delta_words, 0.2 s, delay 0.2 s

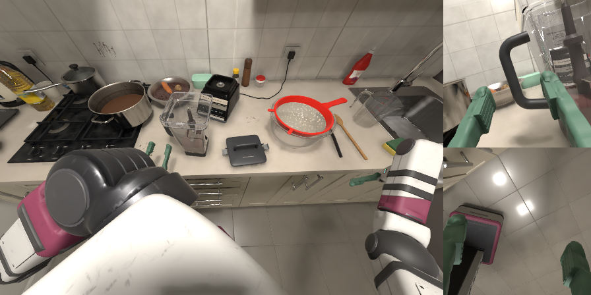R 504 492 159, 0 100 0, 73 0 -68, 100. L -233 456 321, 17 -30 94, 99 2 -17, 51. Camera 583, 0 82 58, 100 0 0

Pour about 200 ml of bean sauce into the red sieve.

R right 0 L left 15 down 11 away 15 tipnear 3 ccw 2 tipright 3
